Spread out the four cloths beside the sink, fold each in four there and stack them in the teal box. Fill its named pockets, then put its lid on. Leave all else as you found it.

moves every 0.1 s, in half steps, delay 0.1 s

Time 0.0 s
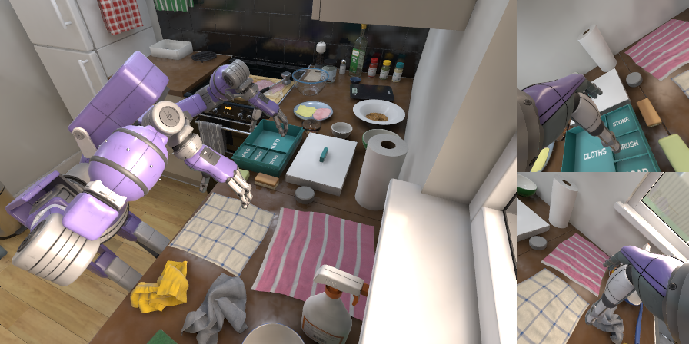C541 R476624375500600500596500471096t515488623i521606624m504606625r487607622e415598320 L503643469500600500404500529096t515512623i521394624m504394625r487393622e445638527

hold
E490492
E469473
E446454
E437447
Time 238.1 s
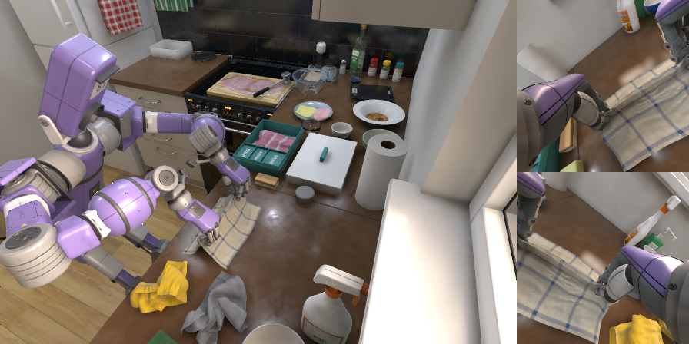C541 R460670379502600499591498458000t516535624i521547625m504545624r488547622e389617330 L477671418501600499410501544000t514462624i522451625m505452625r487453622e443652499

R488460504 L491460505500500502500
R488460504502500502500 L487462506
R486464504e490476501 L487464506
R485464506 L485464508
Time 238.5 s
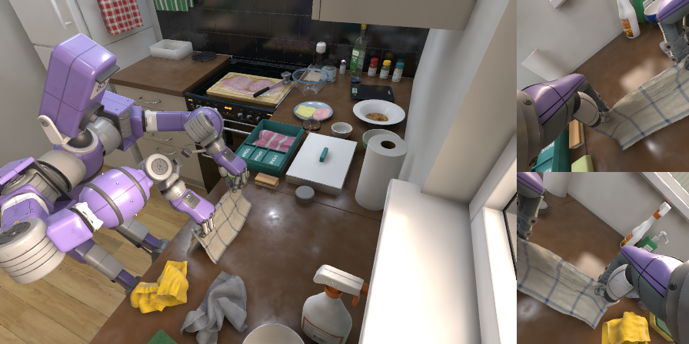C541 R457662380500600500591500458000t516535624i521547625m504545624r488547622e388613330 L475662419500600500410500544000t514462624i522451625m505452625r487453622e444648498

R483468509 L483468509
R481470509 L481472509
R481478507 L483478509
R485482506 L485480508
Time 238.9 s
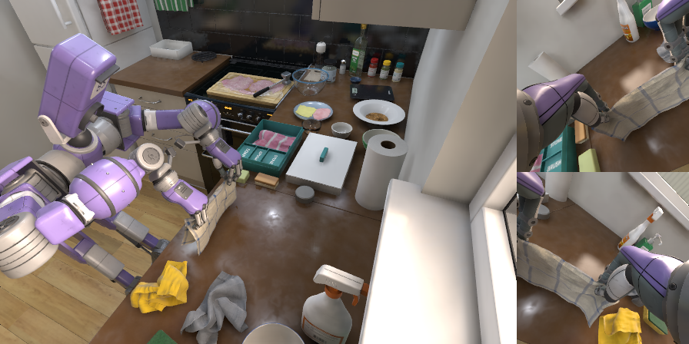C541 R453655382501600500591500458000t516535624i521547625m504545624r488547622e386609330 L471655421500600500410500544000t514462624i522451625m505452625r487453622e444644498

R488486504 L489486506e501482504
R492490503 L492492503e499480510
L496496503
R498500500
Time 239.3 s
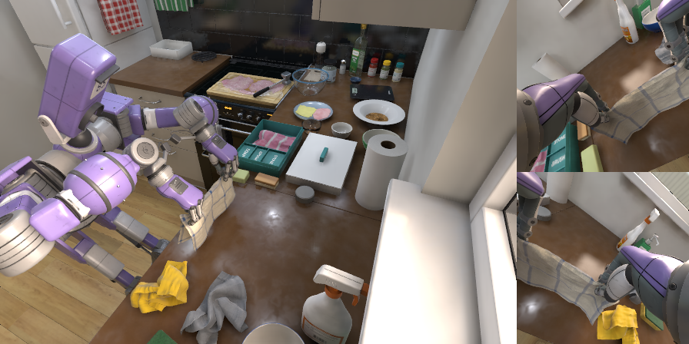C541 R451652383501600500591500458000t516535624i521547625m504545624r488547622e385607330 L469653422500600500410500544000t514462624i522451625m505452625r487453622e445641499

hold
hold
R500500500
hold
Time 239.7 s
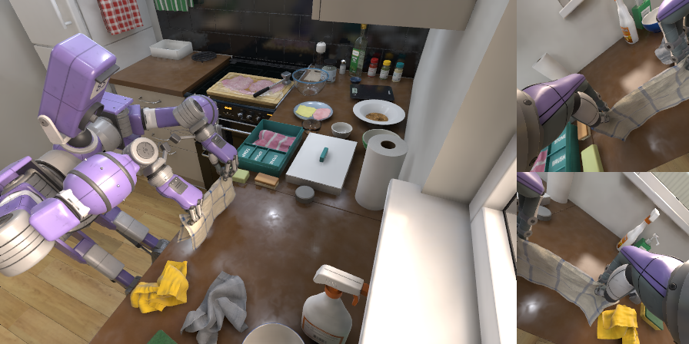C541 R451653383500600500591500458000t516535624i521547625m504545624r488547622e385607330 L469652422500600500410500544000t514462624i522451625m505452625r487453622e444640500

hold
hold
hold
hold
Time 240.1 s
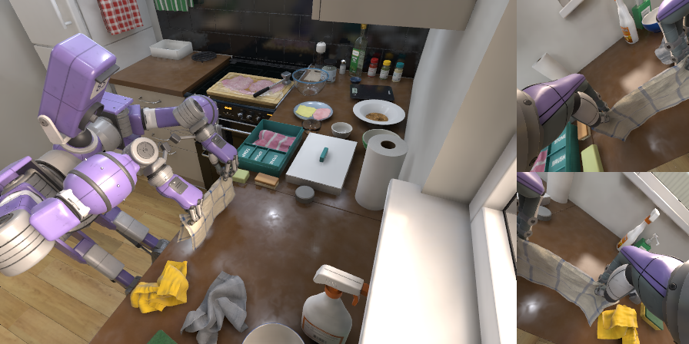C541 R451653383500600500591500458000t516535624i521547625m504545624r488547622e385607331 L469652422500600500410500544000t514462624i522451625m505452625r487453622e444641500

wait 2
R502506502 L502506502
R505512503 L505512505
R507520505 L507520509500498500500
R509526507 L511526508
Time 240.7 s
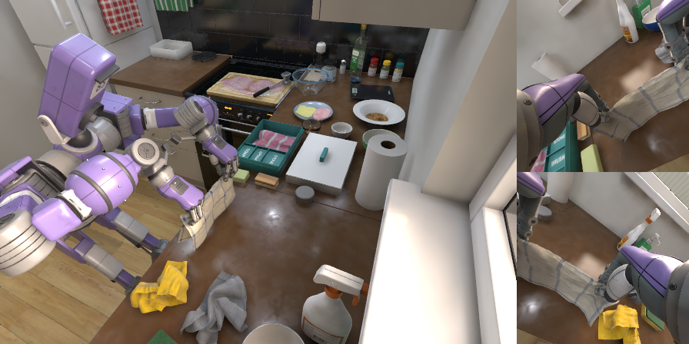C541 R452654383500600500591500458000t516535624i521547625m504545624r488547622e386607331 L469654423500600500410500544000t514462624i522451625m505452625r487453622e444641500

R513530504 L515532504
R516532500 L516534500
R521534493500498502500 L520532495502500502500
R525532488 L523532493
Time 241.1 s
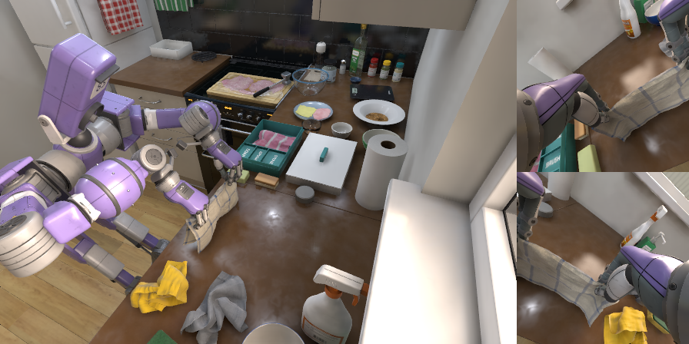C541 R454660384500600500591500458000t516535624i521547625m504545624r488547622e388610332 L472660423500600500410500543000t514462624i522451625m505452625r487453622e443645502

R524530486500500502500 L527530488
R526528486 L529530488500500502500
R528528486500500502500 L529528488
R528528486 L529526488500500502500
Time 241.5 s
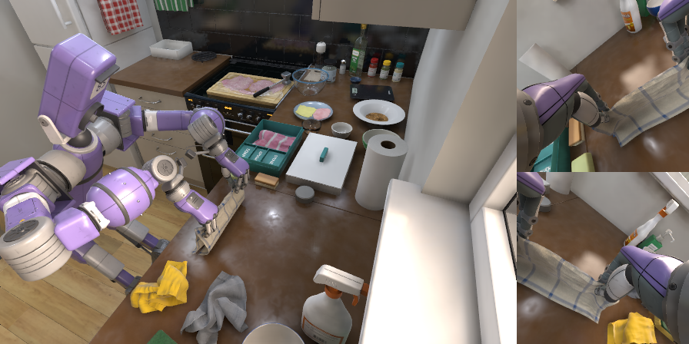C541 R460666382498600501591502458000t516535624i521547625m504545624r488547622e390614332 L477667421498600501410498543000t514462624i522451625m505452625r487453622e443648500

R528528486502500502500 L529526488500500502500
R530526486502500502500 L529526488502500502500
R530524486500500502500 L531526488502500502500
R530524486500500502500 L530524486501500504500
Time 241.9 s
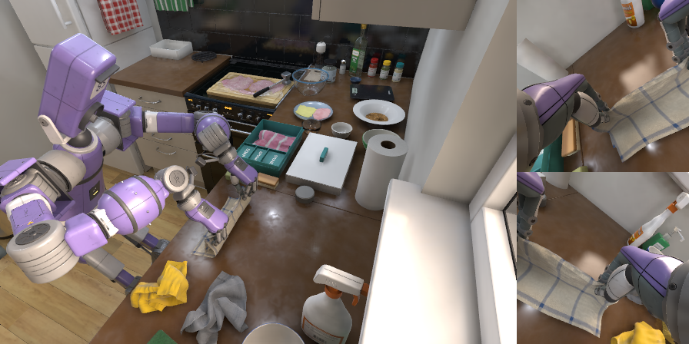C541 R466672379497600502591504458000t516535624i521547625m504545624r488547622e393618333 L483672419497600502410496543000t514462624i522451625m505452625r487453622e444650496

R530524486503500504500 L531524488501500504500
R530524486 L531524488
R528522486500500502500e512506510 L529522488502500502500
R526520486500500502500 L527520488
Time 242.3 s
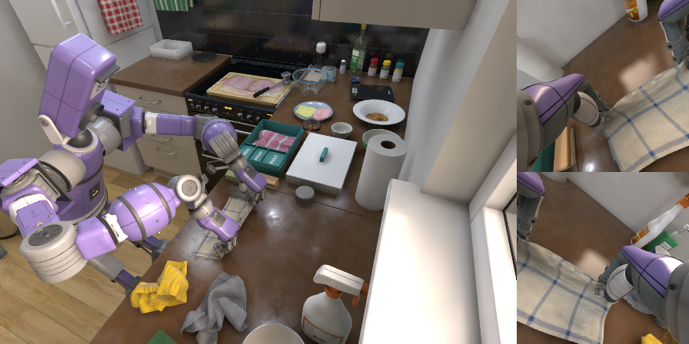C541 R472677376494600503591506458000t516535624i521547625m504545624r488547622e395621335 L490678416494600503410493543000t514462624i522451625m505452625r487453622e444651492

R525514488502500502500 L525514488500500502500
R521512489 L519512491
R515508492 L515508494500500500500
R509506495500500502500 L510506497
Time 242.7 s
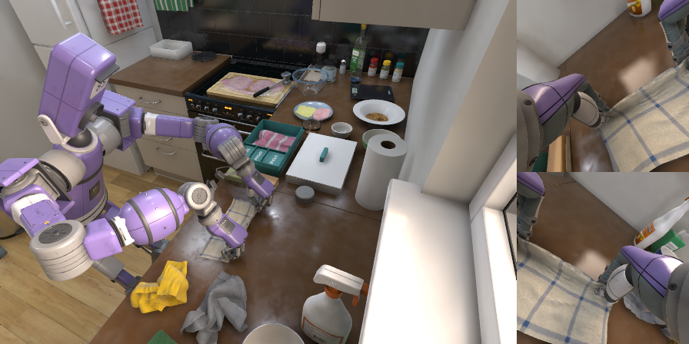C541 R477681374493600504590508458000t516535624i521547625m504545624r488547622e398623337 L495681413492600504410491543000t514462624i522451625m505452625r487453622e445651487

L506502499
L502502500
hold
hold
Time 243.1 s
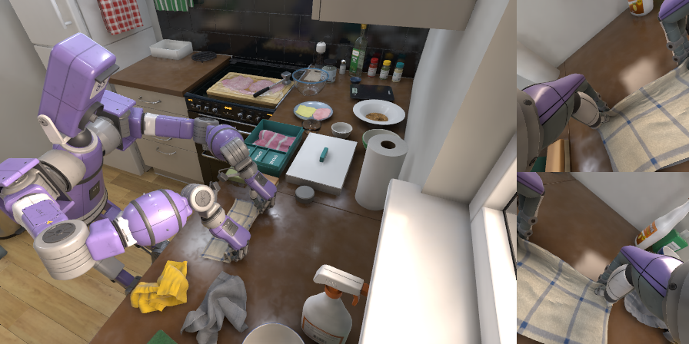C541 R478682373492600504590509458000t516535624i521547625m504545624r488547622e398623337 L496682413492600504410491542000t514462624i522451625m505452625r487453622e445651486

Rt504536483i497478488m501490494 Lt506461479i496524487
Rt502525490i499490495m500500498r499507501 Lt504474488i498513494m499502497r499492501
Rt500501499i500513502m500515501r499516501 Lt502500497i499490500m499485500r499479502
Rt499482501i500526501m500528503r499525500 Lt501519500i499474501m499472502r499470501
Rt498477501i499526500m500529501r500519500 Lt500525501i498470501m500477501r500480499
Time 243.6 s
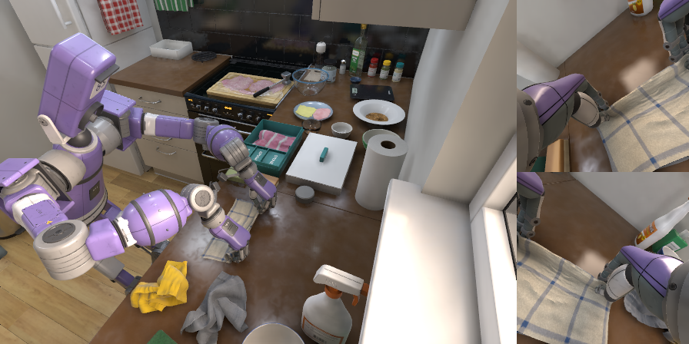C541 R478682373492600504590509458001t517538623i522553626m504554624r487558623e398623337 L496682413492600504410491542000t515460622i523447625m504444625r486440624e445652486

Ri499520499r501510499 Li498479499m500484500r501492498
Rt499493500i499509499m500507499r501508499 Lt500509500i499493499r501496498
Rt500499500i499503500 Li499500499
Li500501500
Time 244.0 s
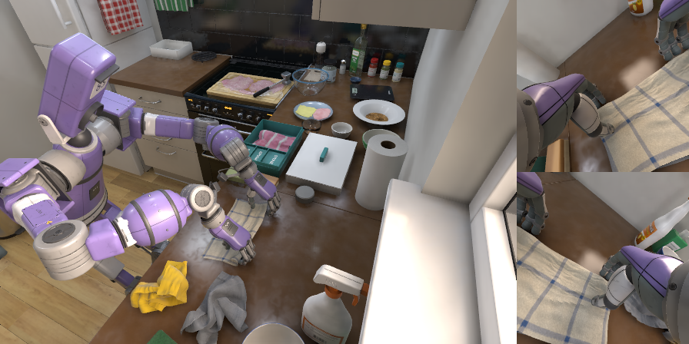C541 R478682373492600504590509458047t515516624i521578625m504578625r488575622e398623337 L496682413492600504410491542047t515484624i521422625m504423626r487424622e445652487

hold
hold
Lt500499500
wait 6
R502490500500500498500 L502488500
R502478500 L502476500
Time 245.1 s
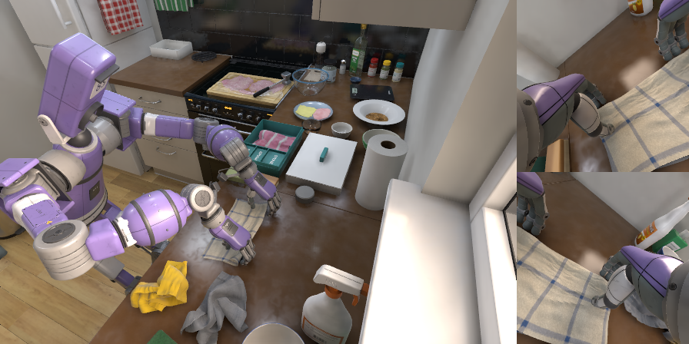C541 R478682373492600504590509458046t515516624i521578626m504577625r488578621e398623337 L496682413492600504410491543046t515484624i521422625m504422626r487422621e445652487

R502464500498500498500 L502460500500502498500e506476499
R502456500498500498500 L502452500499504496500e505474503
R502450500497500496500 L502450500497508496500e505474503
R500452498499500496500 L502454500497510496500
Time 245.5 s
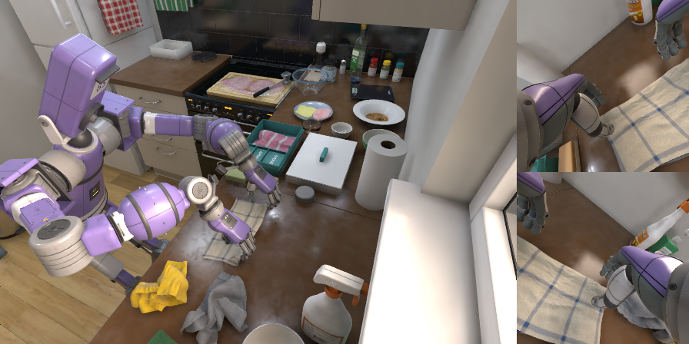C541 R479673373494600503591507458046t515516624i521578626m504577625r488578621e398620337 L497673413494600503411493545046t515484624i521422625m504422626r487422621e446647486

R499464496499500496500 L500470500498512498500
R497474494 L497482496500514498500
R495480491498498498500 L493490495499520496500
R490484485498498498500 L491490491497524496500
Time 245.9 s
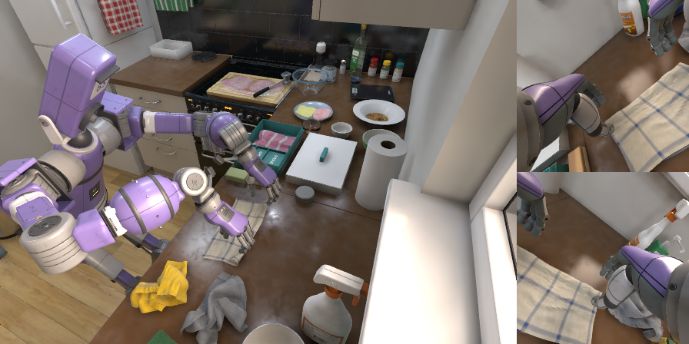C541 R479666372496600502591504458046t515516624i521578626m504577625r488578621e396617337 L497667412496600503416495553046t515484624i521422625m504422626r487422621e446644487

R487488480499498496500 L487494492500528498500
R486488476499496496500 L486494488500530498500
R484488472 L484494486500532498500
R482490470500496498500 L484496486500536498500
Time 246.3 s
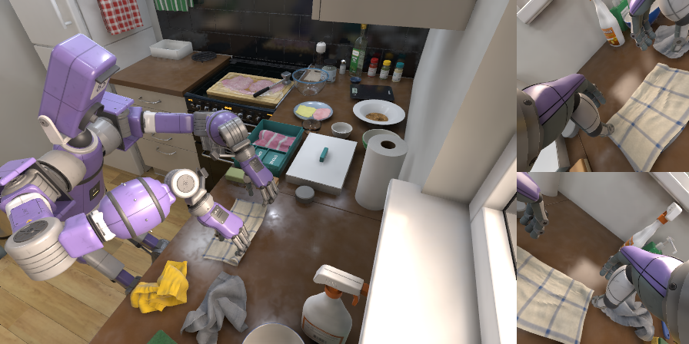C541 R476663367499600501592502460046t515516624i521578626m504577625r488578621e392616333 L494665410499600502429498570046t515484624i521422625m504422626r487422621e446645488

R481490468500496498500 L482496484500538498500
R481490468498496498500 L482498484500536498500
R480490471 L482498484498536498500
R482492472500496500500 L482498484498536498500
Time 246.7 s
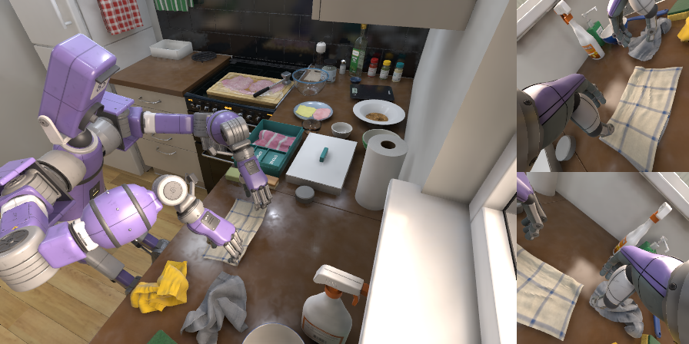C541 R472661361500600500593500463046t515516624i521578626m504577625r488578621e386616328 L490665407502600502451499587046t515484624i521422625m504422626r487422621e446645487

R484490472 L484498484500534498500
R484490474500498500500e476496485 L484500486500532498500
R482488476500498500500e476492487 L484500486500532498500
R483488478500496500500 L486500488500530498500
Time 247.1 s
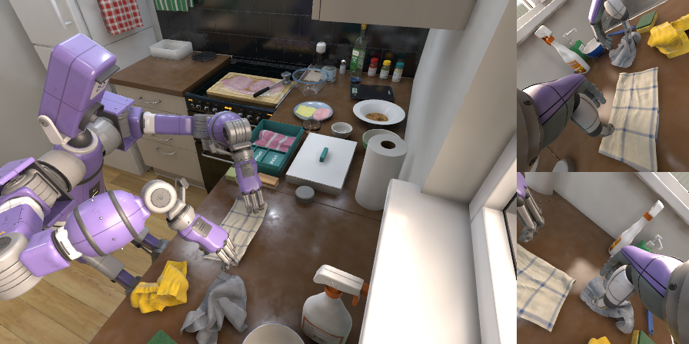C541 R468659355500600500594500465046t515516624i521578626m504577625r488578621e381616324 L486665403504600501475500597046t515484624i521422625m504422626r487422621e446646485

R484490476 L486502488500530498500
R484488476500496500500 L486502488498530500500
R485488478 L484504486498530500500
R485488478500498500500 L484504486500530498500
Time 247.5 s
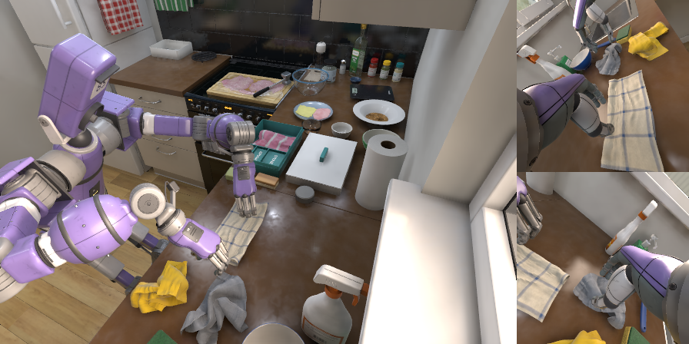C541 R465656350500600500595500467046t515516624i521578626m504577625r488578621e375616321 L483665401505600499497501600046t515484624i521422625m504422626r487422621e446646482

R483488478500496500500 L486504486500532498500
R483490478 L486504486500532498500
R485492480500498502500 L486504488500528500500
R485490480500498502500 L486506488500526500500
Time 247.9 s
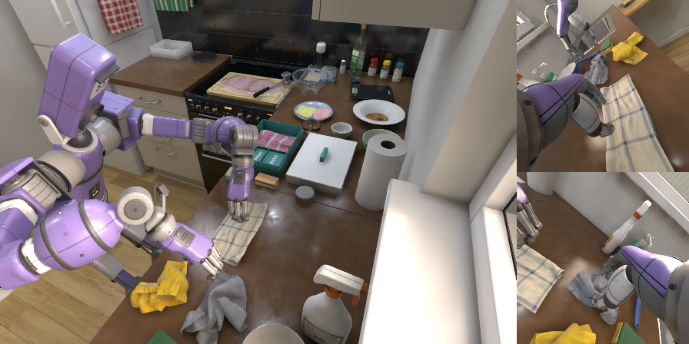C541 R461654345500600500595500469046t515516624i521578626m504577625r488578621e371616319 L480666397506600497521501598046t515484624i521422625m504422626r487422621e446646477

R488492484500498500500 L490504489500522500500e498492486
R490494487500498500500 L491504491500518498500
R493494491 L493502493500514498500
R495496493 L495504497500510500500
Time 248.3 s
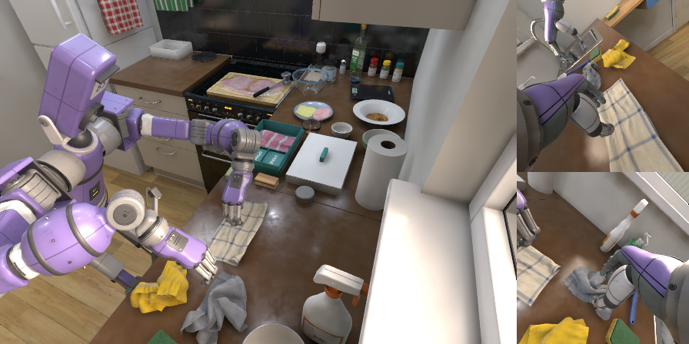C541 R458652342500600500596500471046t515516624i521578626m504577625r488578621e367617317 L478667395506600496537501593046t515484624i521422625m504422626r487422621e446645473

hold
hold
hold
L498506498500498502500
L498514498500496502500
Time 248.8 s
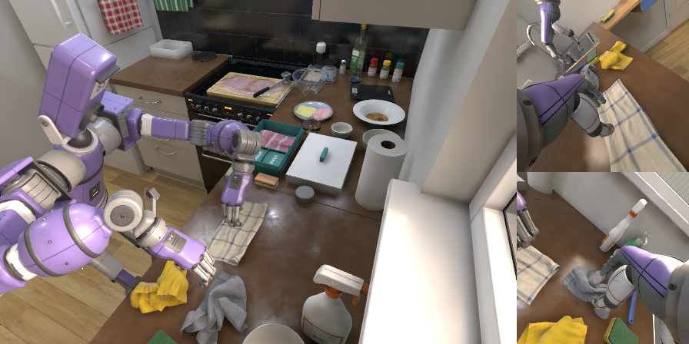C541 R458652341500600500596500471046t515516624i521578626m504577625r488578621e367617317 L477667395506600496539502592046t515484624i521422625m504422626r487422621e446645472

L496524501503494504500
L496530503503494504500
L496534501501494504500
L496538501501494504500
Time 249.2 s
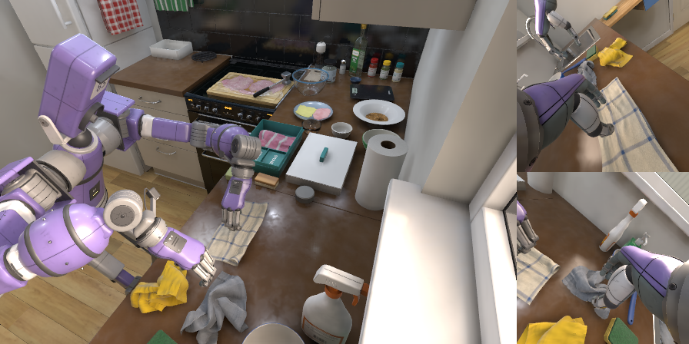C541 R458652341500600500596500471046t515516624i521578626m504577625r488578621e367617317 L476673395503600497535501594046t515484624i521422625m504422626r487422621e445647473

L496538501503496504500
L498536500
L500532500
L500526502
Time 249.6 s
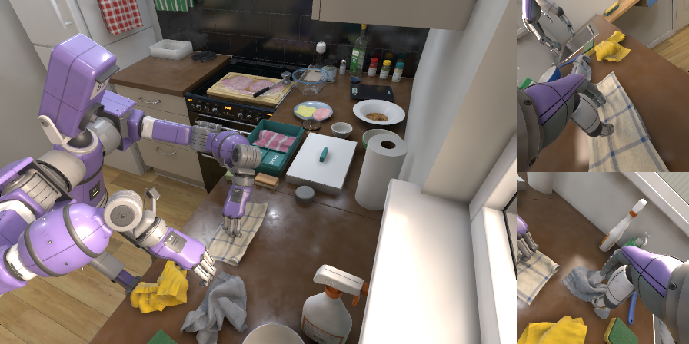C541 R458652341500600500596500471046t515516624i521578626m504577625r488578621e367617317 L476681395501600499533501595046t515484624i521422625m504422626r487422621e445652474

L500518502
L500512500
L500508500
L500506500
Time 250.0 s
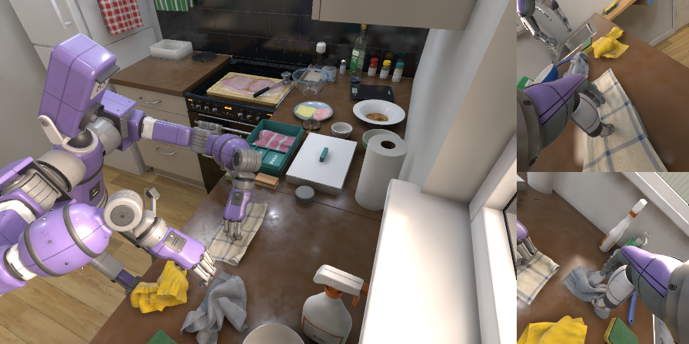C541 R458652341500600500596500471046t515516624i521578626m504577625r488578621e367617317 L476684395501600498533501595046t515484624i521423625m504423625r487422621e444654474

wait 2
Lt500496500i500505500m500505500r500505500
hold
Lt500496500i500505500m500505500
Lt500496500i500505500m500505500r500504500
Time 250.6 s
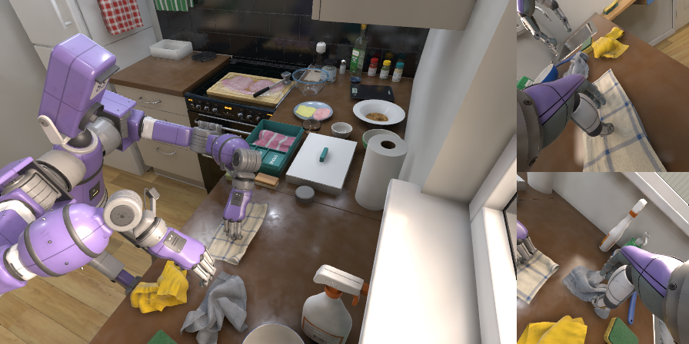C541 R458652341500600500596500471046t515516624i521578626m504577625r488578621e367617317 L476684395501600498533501595040t515482624i521426625m504427625r487426621e444654474

Lt500496500i500505500m500505500r500504500
Lt500496500i500505500m500505500r500504500
Lt500496500i500505500m500505500r500504500
Lt500496500i500505500m500505500r500504500
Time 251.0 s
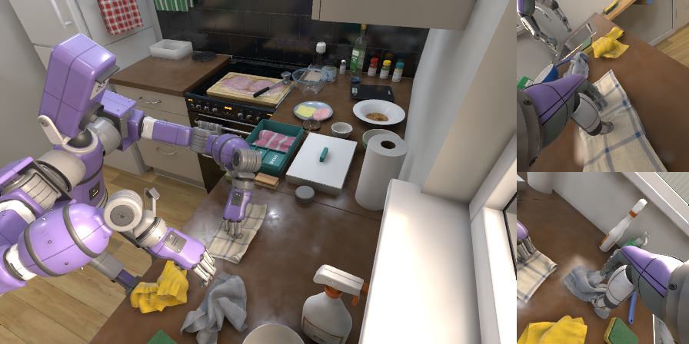C541 R458652341500600500596500471046t515516624i521578626m504577625r488578621e367617317 L476684395501600498533501595032t515479624i521432625m504432625r487431621e444654474

Lt500496500i500505500m500505500r500504500
Lt500495500i500505500m500505500r500504500
Lt500495500i500505500m500505500r500504500
Lt500495500i500505500m500506500r500504500
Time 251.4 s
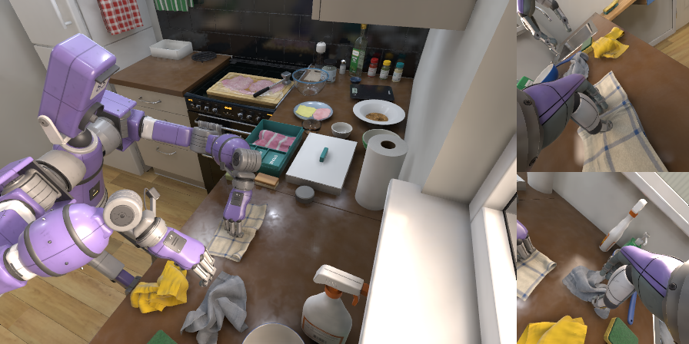C541 R458652341500600500596500471046t515516624i521578626m504577625r488578621e367617317 L476684395501600498533501595023t515476624i521437625m504438626r487436621e444654474

Lt500495500i500505500m500506500r500504500
Lt500495500i500505500m500506500r500504500
Lt500494500i500505500m500506500r500504500
Lt500494500i500506500m500506500r500504500
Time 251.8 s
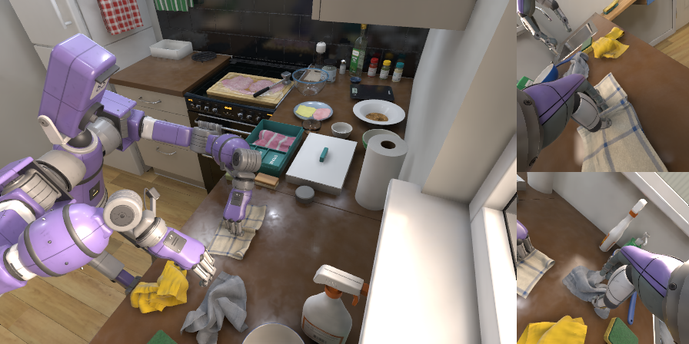C541 R458652341500600500596500471046t515516624i521578626m504577625r488578621e367617317 L476684395501600498533501595012t515471625i521443626m504445626r487441621e444654474

Lt500494500i500506500m500506500r500505500
Lt501492499i500507499m500507499r500505500
Lt501493499i500506498r500505500
Lt501495499i500503499m500502499r500505500
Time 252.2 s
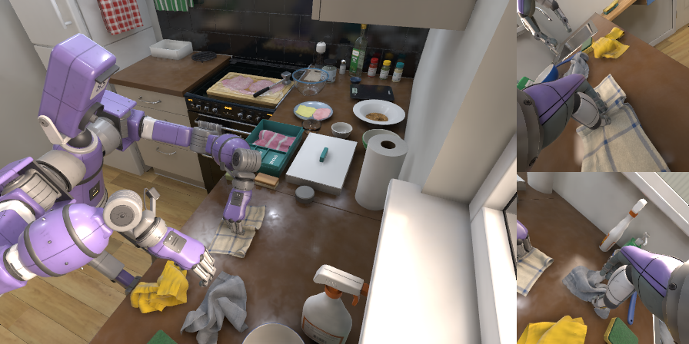C541 R458652341500600500596500471046t515516624i521578626m504577625r488578621e367617317 L476683395501600498533501595002t514467625i521449626m504452626r487447621e444654474

Lt502482494i499510496m501505497r500506500
Lt504468487i498518492m501509495
Lt506459479i497524488m502512493
hold
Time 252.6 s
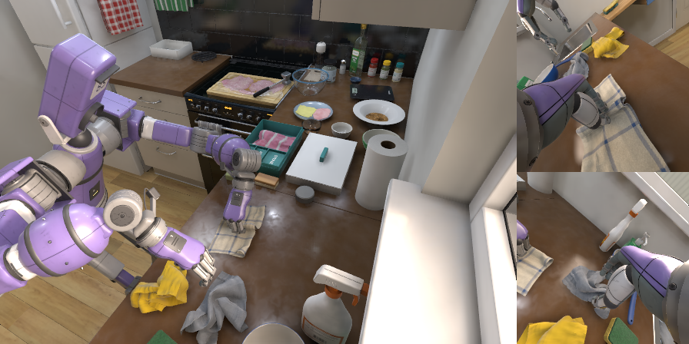C541 R458652341500600500596500471046t515516624i521578626m504577625r488578621e367617317 L476684395502600498533501595000t514466625i521451625m502452625r487453622e444654474

Li497524487m503512493
Lt506459479
Lm503513493
hold
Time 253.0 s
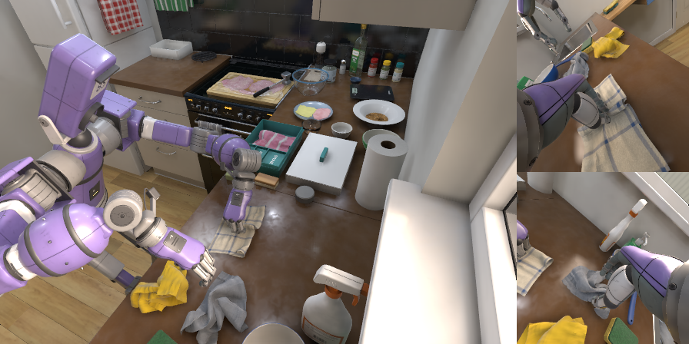C541 R458652341500600500596500471046t515516624i521578626m504577625r488578621e367617317 L476684395502600498533501595000t514465625i521450625m505451626r487453621e444654474

hold
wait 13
L500500500
L500492500
L500482500
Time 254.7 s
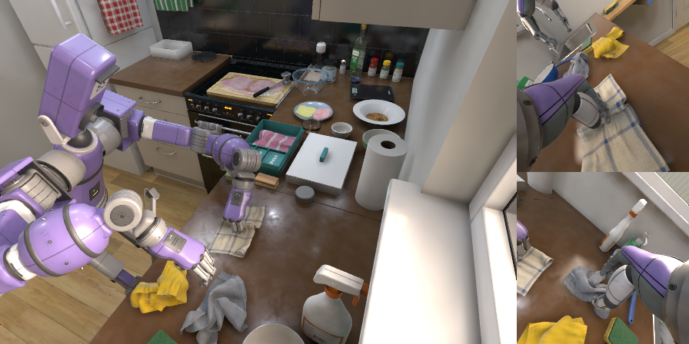C541 R458652341500600500596500471046t515516624i521578626m504577625r488578621e367617317 L476683395501600498533501595000t514465625i521450625m503452626r487453621e444654474

L500470500498498500500
L500462498
L500460498
L500458498
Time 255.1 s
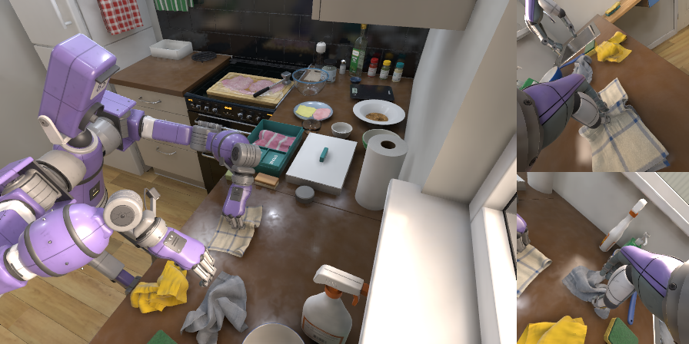C541 R458652341500600500596500471046t515516624i521578626m504577625r488578621e367617317 L476678395501600498532502595000t514464625i521450625m503452626r487453621e445652474

L499458496e505468495
L497458494502500500500
L497458492504500499500
L497456490
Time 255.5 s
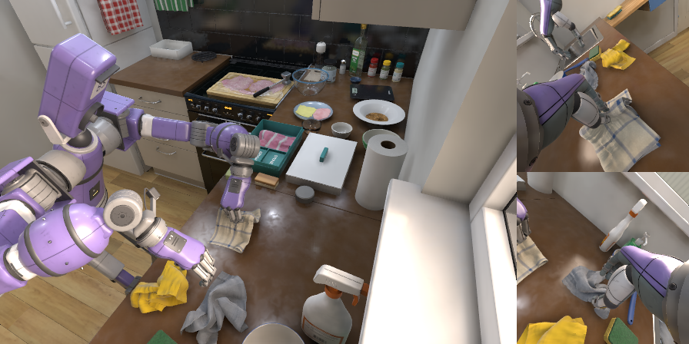C541 R458652341500600500596500471046t515516624i521578626m504577625r488578621e367617317 L475669394501600498532501595000t514464625i521450625m503452626r487453621e446646473

L496458488
L498464488
L498466488
L497470490
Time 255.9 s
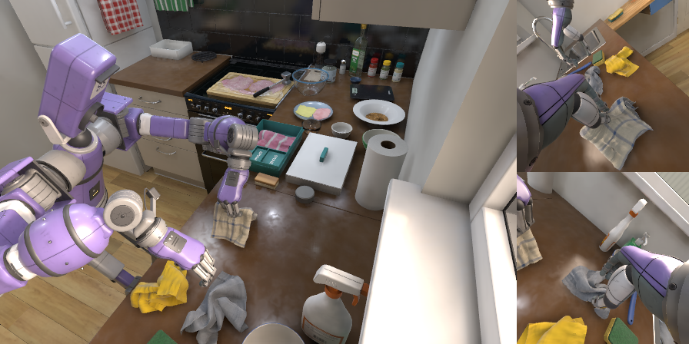C541 R458652341500600500596500471046t515516624i521578626m504577625r488578621e367617317 L475659392501600499532500595000t514464625i521450625m503452626r487453621e446639468

L497476490
L497484492
L499490494
L500494498
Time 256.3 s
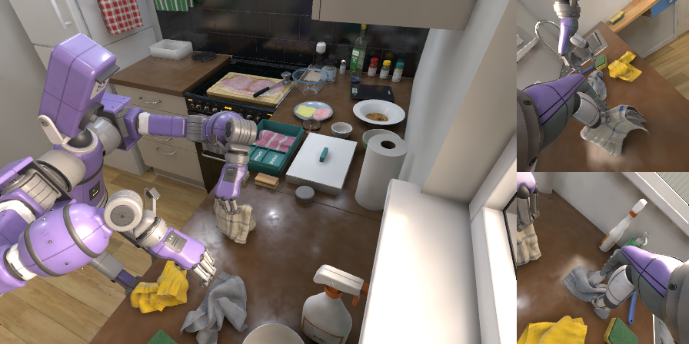C541 R458652341500600500596500471046t515516624i521578626m504577625r488578621e367617317 L474655390501600499532500595000t514464625i521450625m503452626r487453621e445636466

hold
hold
hold
hold
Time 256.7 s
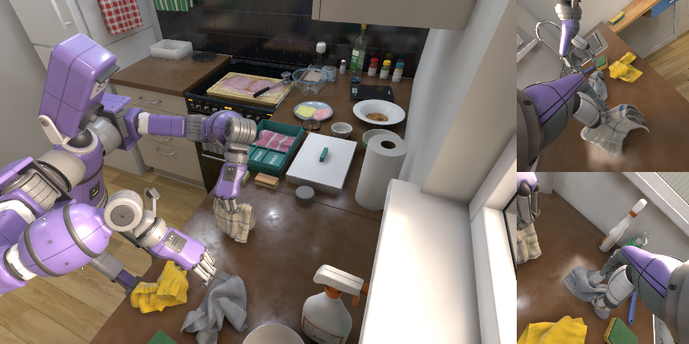C541 R458652341500600500596500471046t515516624i521578626m504577625r488578621e367617317 L474654390501600499532500595000t514464625i521450625m503452626r487453621e445636466

hold
hold
hold
hold
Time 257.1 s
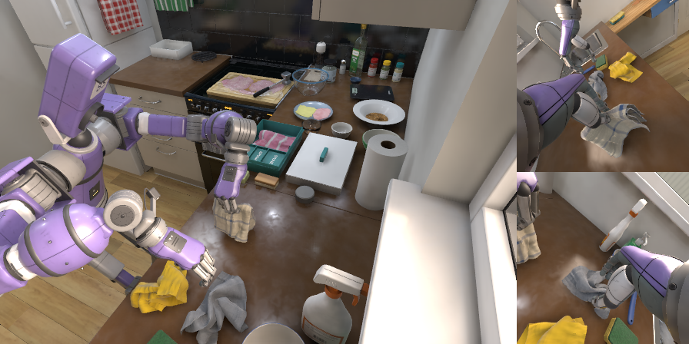C541 R458652341500600500596500471046t515516624i521578626m504577625r488578621e367617317 L474654390501600499532500595000t514464625i521450625m503452626r487453621e445636466

hold
hold
hold
hold
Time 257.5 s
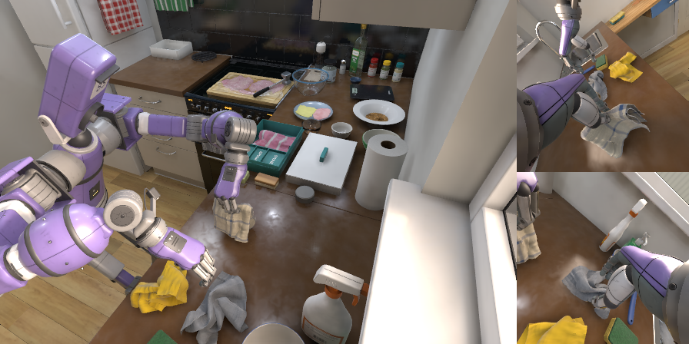C541 R458652341500600500596500471046t515516624i521578626m504577625r488578621e367617317 L474654390501600499532500595000t514464625i521450625m503452626r487453621e445636466

hold
hold
hold
hold
